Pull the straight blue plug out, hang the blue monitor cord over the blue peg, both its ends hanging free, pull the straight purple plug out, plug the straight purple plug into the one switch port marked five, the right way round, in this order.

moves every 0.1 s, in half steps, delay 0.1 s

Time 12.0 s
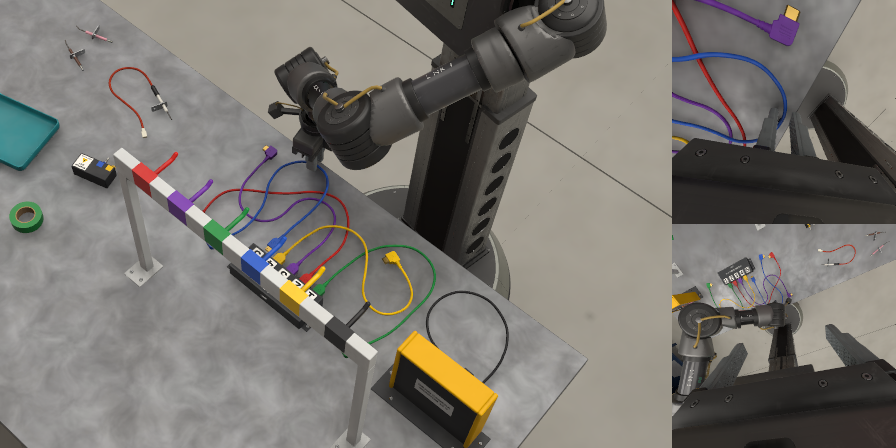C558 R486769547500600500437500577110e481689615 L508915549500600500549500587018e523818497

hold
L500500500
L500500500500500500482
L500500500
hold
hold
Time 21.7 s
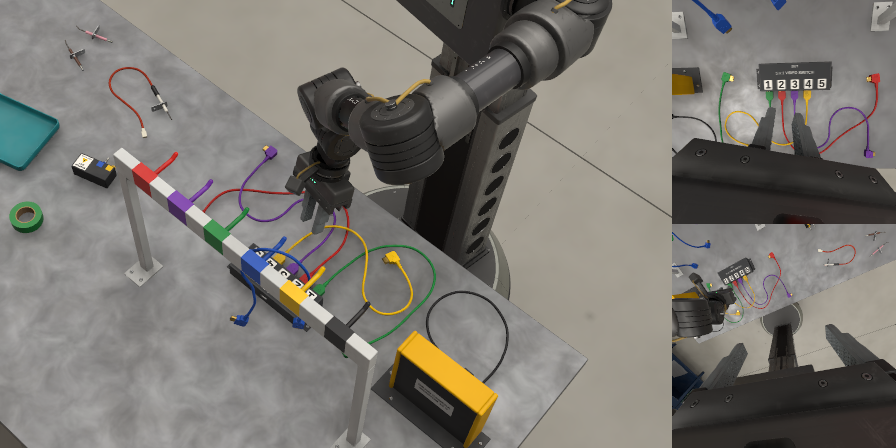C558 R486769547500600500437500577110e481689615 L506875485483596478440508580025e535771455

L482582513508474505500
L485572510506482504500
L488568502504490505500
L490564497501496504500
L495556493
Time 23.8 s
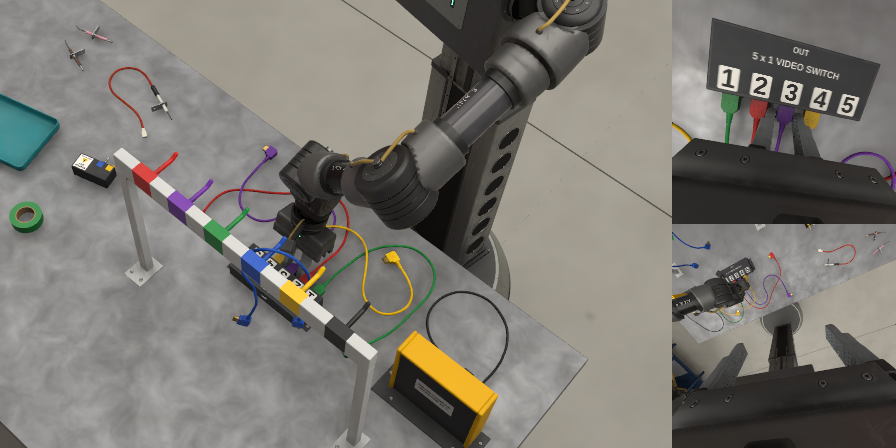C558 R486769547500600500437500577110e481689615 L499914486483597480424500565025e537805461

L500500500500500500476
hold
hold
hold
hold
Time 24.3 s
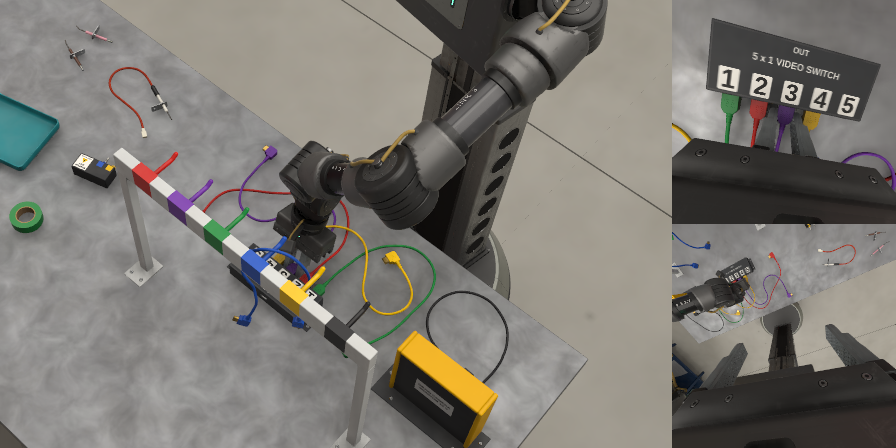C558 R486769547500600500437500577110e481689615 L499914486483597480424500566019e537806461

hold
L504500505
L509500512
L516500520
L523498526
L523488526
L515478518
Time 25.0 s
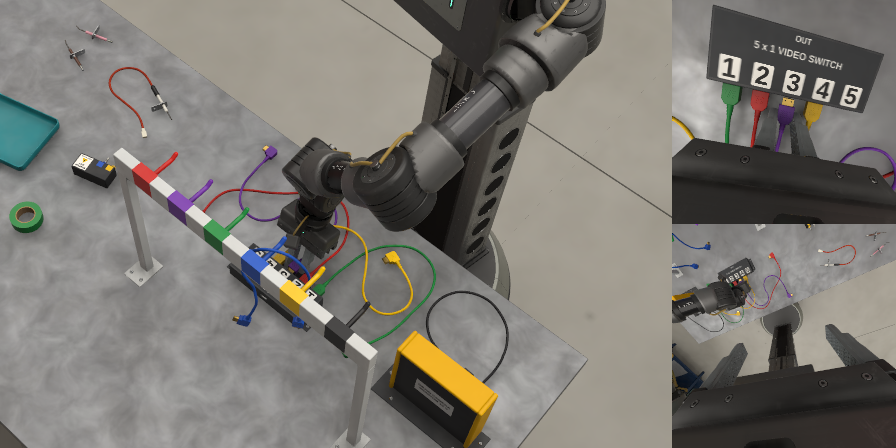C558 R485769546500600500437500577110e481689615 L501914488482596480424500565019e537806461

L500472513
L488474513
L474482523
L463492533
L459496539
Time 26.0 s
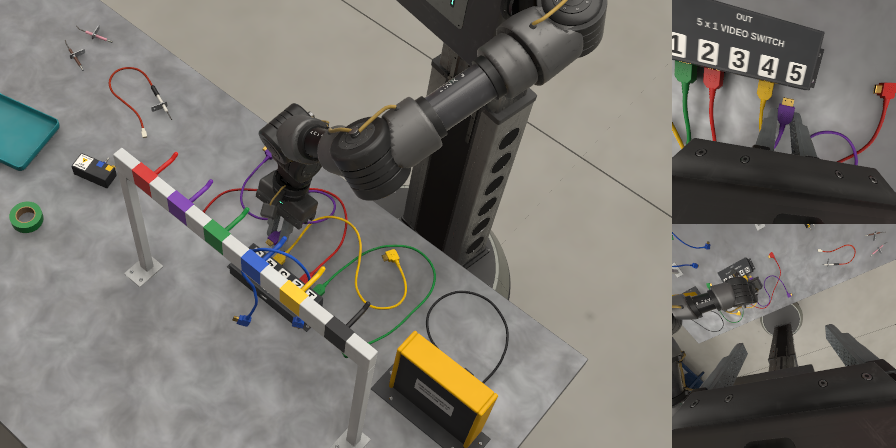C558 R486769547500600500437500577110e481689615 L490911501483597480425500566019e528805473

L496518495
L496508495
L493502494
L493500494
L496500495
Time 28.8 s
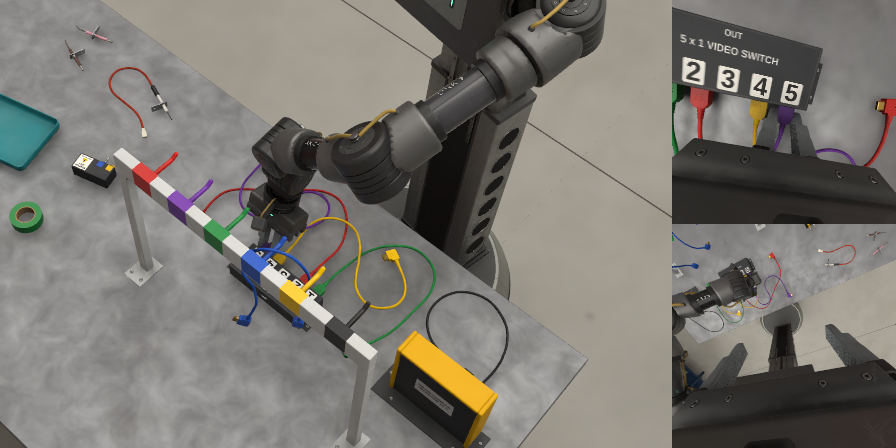C558 R486769547500600500437500577110e481689615 L486914497483596480424500566019e528808473

L501498502
L500498500502500499510
L500500500500500500505
hold
hold
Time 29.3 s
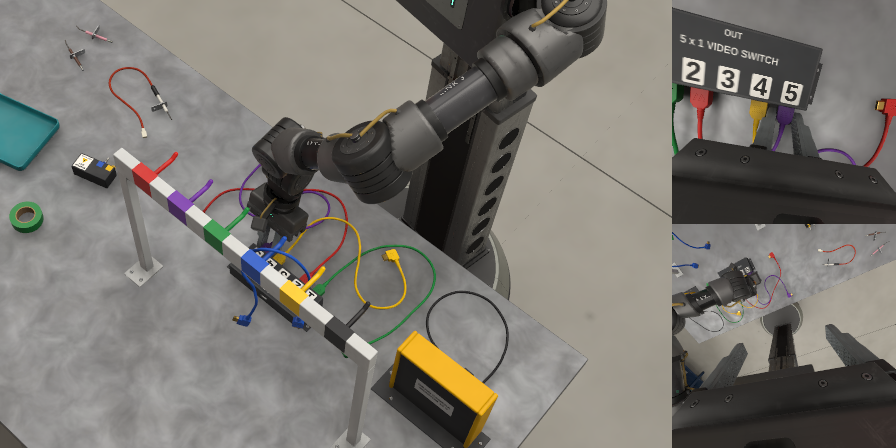C558 R486769547500600500437500577110e481689615 L486914497483596480425500566027e529808473

L500498500
L501490502
L503480503
L507464506502500499500
L510450509503500497500
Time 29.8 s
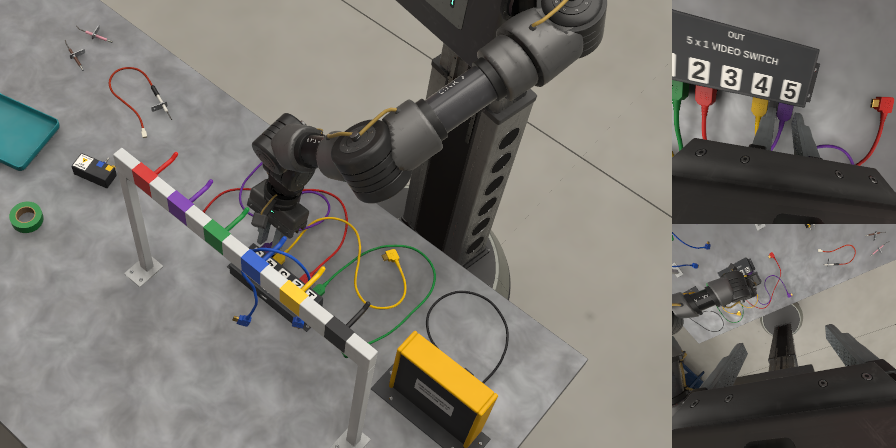C558 R486769547500600500437500577110e481689615 L487911497483596480424500566024e528806473

L515434516505500496500e491450486
L519424523506500493516
L522426524506500493500
L519436521506500493500
L514456514
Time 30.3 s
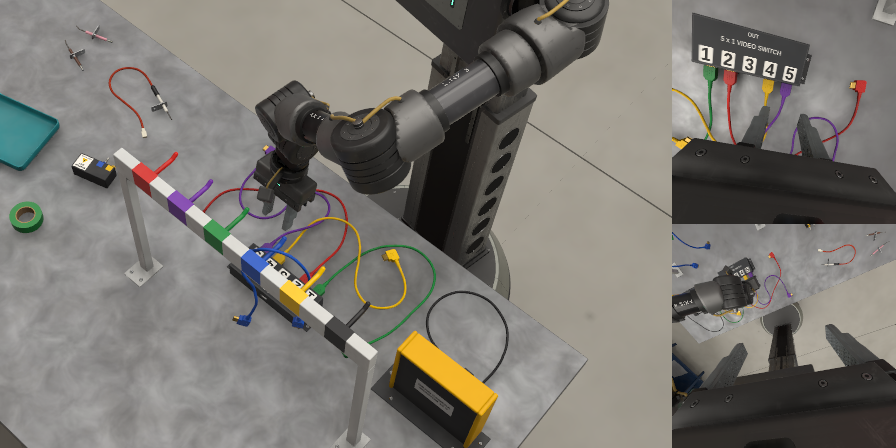C558 R486769547500600500437500577110e481689615 L490895502486598484425500566040e527794469

L507474508503498497500
L504488505
L501496502
hold
hold
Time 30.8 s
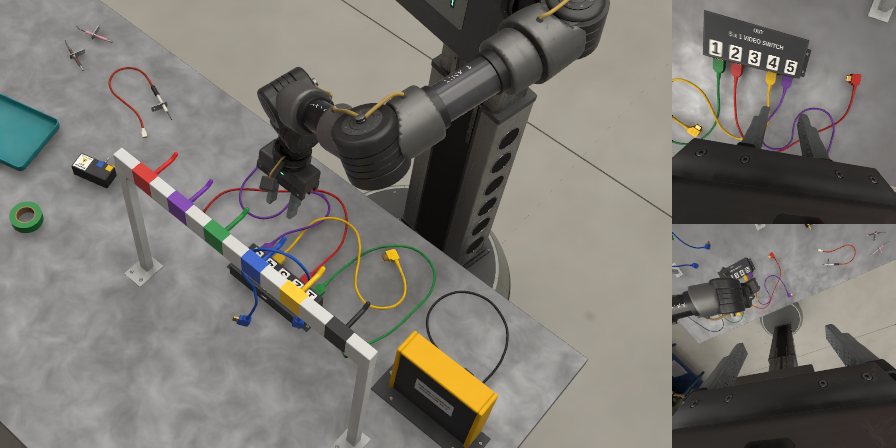C558 R486769547500600500437500577110e481689615 L492888504488598487424500565040e527790467

hold
hold
hold
hold
hold
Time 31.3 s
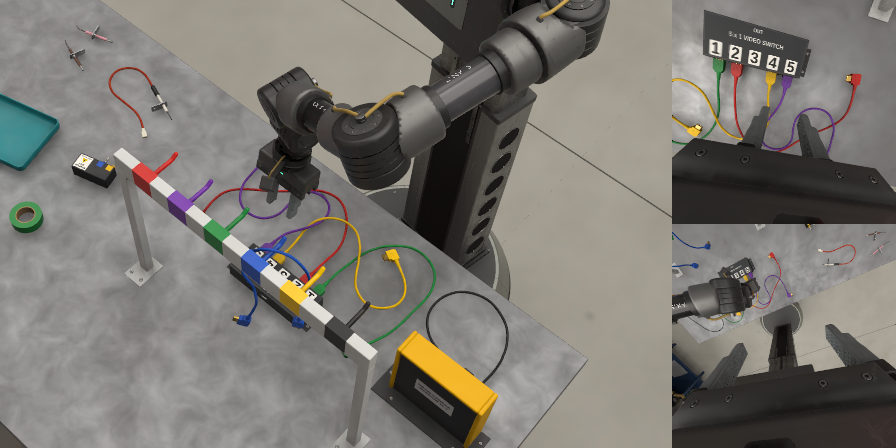C558 R486769547500600500437500577110e481689615 L492888504488598487424500565040e527790467

done
